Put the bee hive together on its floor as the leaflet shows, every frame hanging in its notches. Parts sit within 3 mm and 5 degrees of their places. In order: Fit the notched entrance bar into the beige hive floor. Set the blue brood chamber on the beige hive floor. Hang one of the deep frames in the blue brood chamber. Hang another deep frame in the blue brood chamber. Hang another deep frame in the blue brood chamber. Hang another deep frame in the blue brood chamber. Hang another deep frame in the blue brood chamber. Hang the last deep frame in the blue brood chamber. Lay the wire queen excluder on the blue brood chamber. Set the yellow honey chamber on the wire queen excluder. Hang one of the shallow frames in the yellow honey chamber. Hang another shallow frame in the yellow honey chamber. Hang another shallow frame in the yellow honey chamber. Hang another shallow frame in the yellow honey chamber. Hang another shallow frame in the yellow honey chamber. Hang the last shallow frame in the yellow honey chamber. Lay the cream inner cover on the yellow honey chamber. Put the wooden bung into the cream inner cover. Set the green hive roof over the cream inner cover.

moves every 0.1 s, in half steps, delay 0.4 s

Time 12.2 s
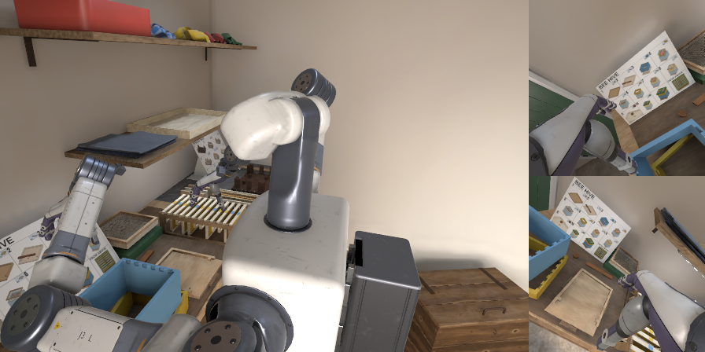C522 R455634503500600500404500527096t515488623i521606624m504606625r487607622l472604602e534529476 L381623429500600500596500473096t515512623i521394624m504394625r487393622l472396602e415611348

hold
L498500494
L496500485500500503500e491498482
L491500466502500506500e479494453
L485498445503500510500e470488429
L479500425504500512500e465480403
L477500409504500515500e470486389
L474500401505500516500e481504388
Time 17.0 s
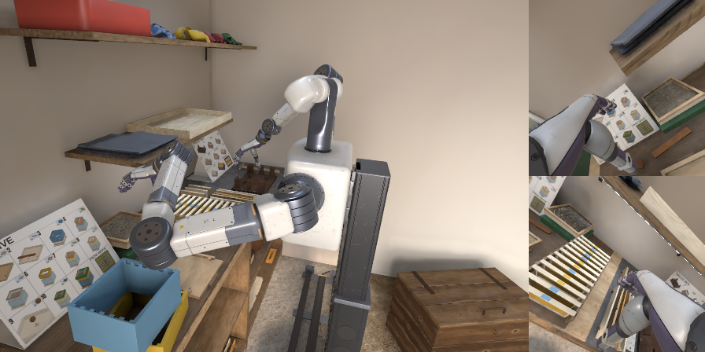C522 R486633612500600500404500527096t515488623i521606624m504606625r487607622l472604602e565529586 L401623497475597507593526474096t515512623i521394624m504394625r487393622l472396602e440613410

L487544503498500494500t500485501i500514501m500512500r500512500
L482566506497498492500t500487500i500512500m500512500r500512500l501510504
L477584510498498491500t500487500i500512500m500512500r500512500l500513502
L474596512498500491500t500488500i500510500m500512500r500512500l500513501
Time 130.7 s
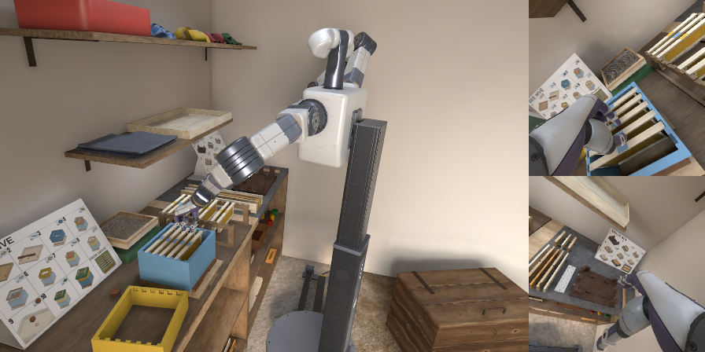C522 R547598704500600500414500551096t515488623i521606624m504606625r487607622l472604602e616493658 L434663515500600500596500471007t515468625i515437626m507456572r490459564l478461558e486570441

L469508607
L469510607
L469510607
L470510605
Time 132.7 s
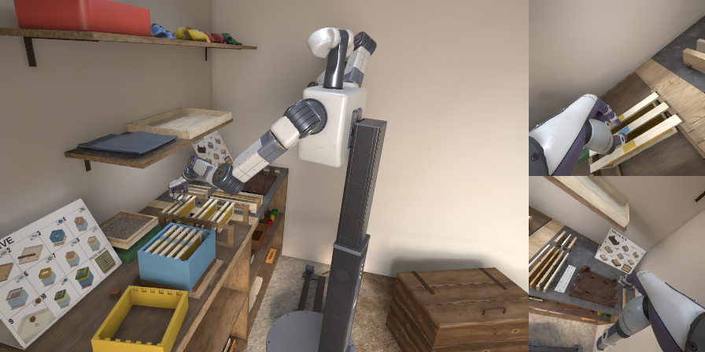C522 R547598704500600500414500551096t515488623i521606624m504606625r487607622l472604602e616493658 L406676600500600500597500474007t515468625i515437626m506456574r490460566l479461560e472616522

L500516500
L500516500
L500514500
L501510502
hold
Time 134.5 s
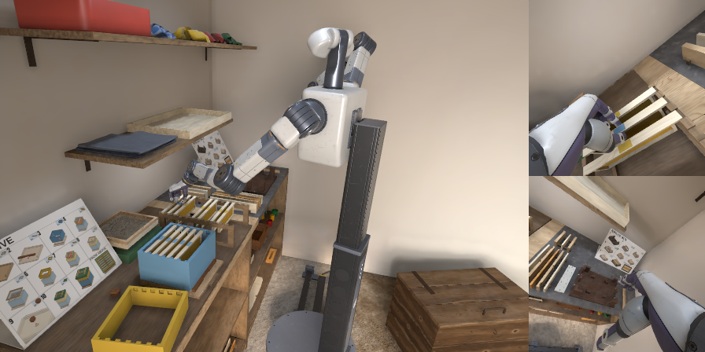C522 R547598704500600500414500551096t515488623i521606624m504606625r487607622l472604602e616493658 L406681600500600500596500473002t515466625i516441626m507456571r490460563l479461557e473617523

L500488500m500500497r500499498l500500498
L502476499501500502500
L503460498503500508500e492498473
L508446497505500514500i501510497m500500499r499499499l500499499
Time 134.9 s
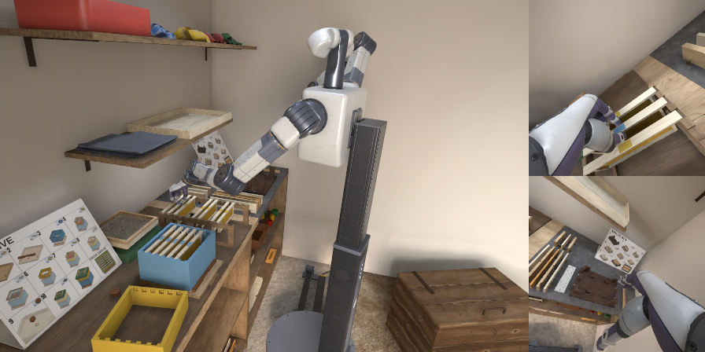C522 R547598704500600500414500551096t515488623i521606624m504606625r487607622l472604602e616493658 L406681600500600500596500473002t515465625i516441626m506456568r490460560l479460554e473617523

L514428495506500518500
L522418493506500521500
L522418493504500515500
L517426489501500507500
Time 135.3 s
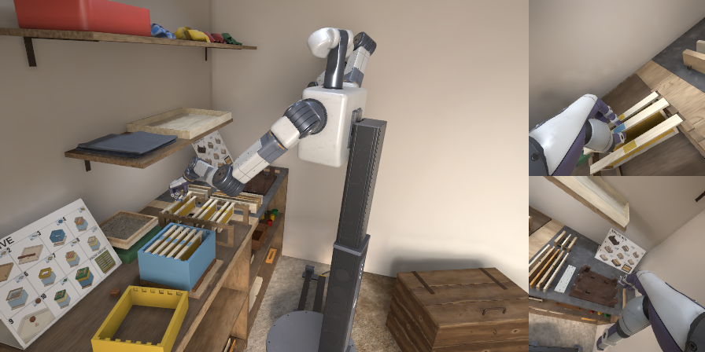C522 R547598705500600500414500551096t515488623i521606624m504606625r487607622l472604602e616493658 L406674599496600501596504473002t515465625i516441626m507456565r490459558l479460553e472617520

L513428475498500501500e484484467
L513434455e485480451
L519444430498500494500e492482431
L526456409498500491500e499482414
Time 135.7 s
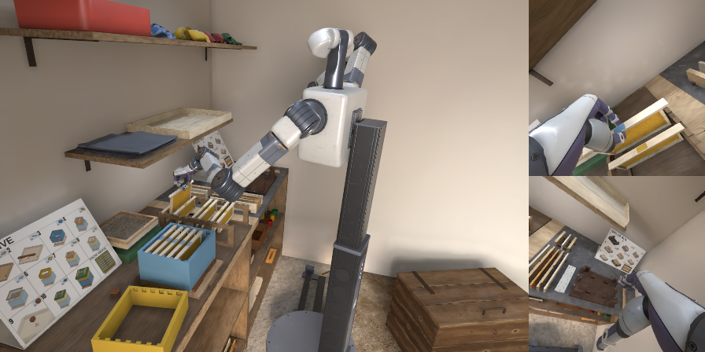C522 R547598704500600500414500551096t515488623i521606624m504606625r487607622l472604602e616493658 L410657598484599505595517473002t515465625i516441626m507456565r490458558l478459552e472618512

L530466398
L533478393498502494500
L535488395497502492500
L535492395497500492500
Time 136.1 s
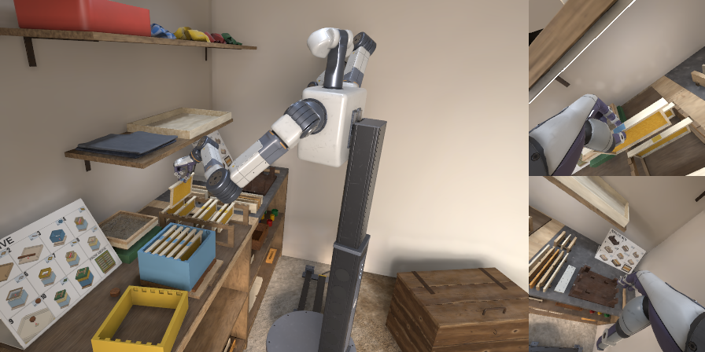C522 R547598705500600500414500551096t515488623i521606624m504606625r487607622l472604602e616493658 L414644587485599504595515473002t515465625i516441626m507456565r490458558l478459552e470614501

L535496395498500494500
L535498395498500494500e529434391
L536500393498500494500t502491497r500499500e532414391
L538500392498500494500e533392396
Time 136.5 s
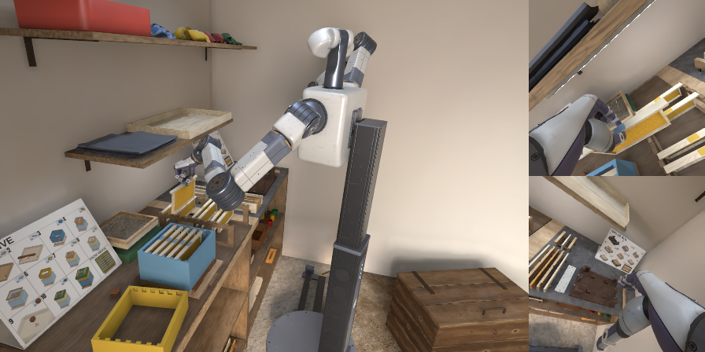C522 R547598704500600500414500551096t515488623i521606624m504606625r487607622l472604602e616493658 L421639564489599503595511473002t515465625i516441626m507456565r490458558l478459552e473609480

L537502395498500494500e528366409
L536504393498500494500
L535504402498500494500
L535504405498500494500e496296495
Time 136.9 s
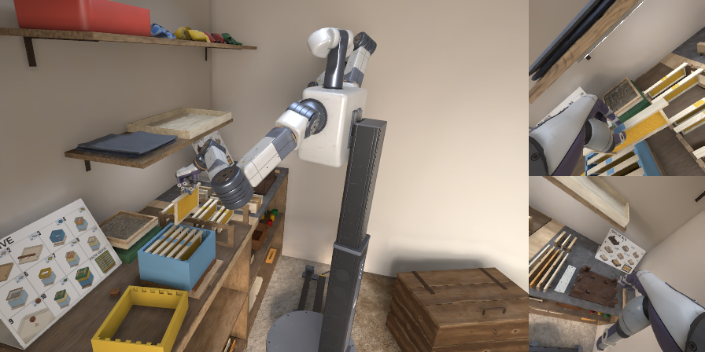C522 R547598704500600500414500551096t515488623i521606624m504606625r487607622l472604602e617493658 L429639541493600502596508472002t515465625i516441626m507456565r490458558l478459552e480596456

L533508409498500494500
L526512416498500494500
L521514438
L512514460
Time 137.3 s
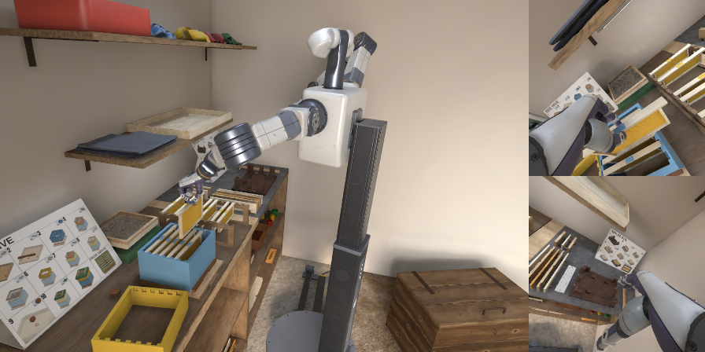C522 R547597704500600500414500551096t515488623i521606624m504606625r487607622l472604602e616493658 L438640519496600500596504472002t516465624i516441626m507456565r490458558l478459552e484560441

L505508481499500498500
hold
hold
hold
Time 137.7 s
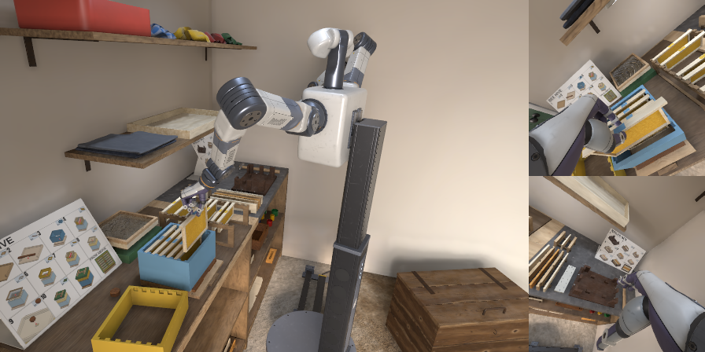C522 R547598705500600500414500551096t515488623i521606624m504606625r487607622l472604602e616493658 L444643504500600500596500472002t516465624i516441626m507456565r490458558l478459552e486535443

L501500502
hold
L502504499
L500512497500502503500
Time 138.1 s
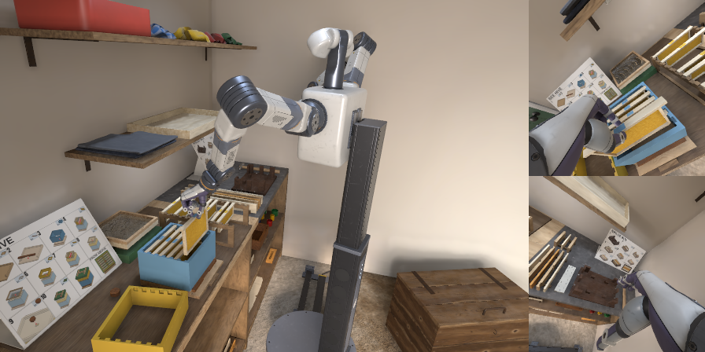C522 R547598704500600500414500551096t515488623i521606624m504606625r487607622l472604602e616493658 L444643502500600499596500472002t516465624i516441626m507456565r490458558l478459552e486534443

L500526497499502506500
L500548497
L502570499
L502586499500502500500
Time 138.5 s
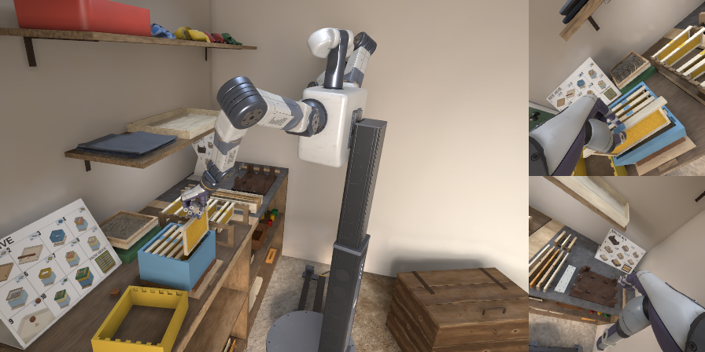C522 R547598704500600500414500551096t515488623i521606624m504606625r487607622l472604602e616493658 L444644503500600499596500472002t516465624i516441626m507456565r490458558l478459552e486534443

L502584499
L503566500498500501500
L501542502497500502500
L501524502494500502500
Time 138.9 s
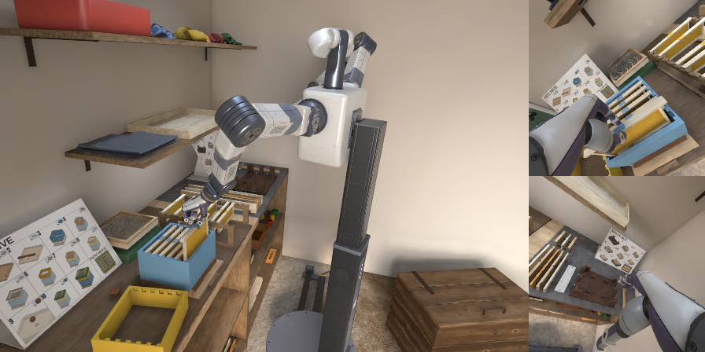C522 R547598705500600500414500551096t515488623i521606624m504606625r487607622l472604602e616493658 L444653502498600499596502471002t516465624i516441626m507456565r490458558l478459552e485545441

L501512502494500502500
L501504502496500501500
hold
hold
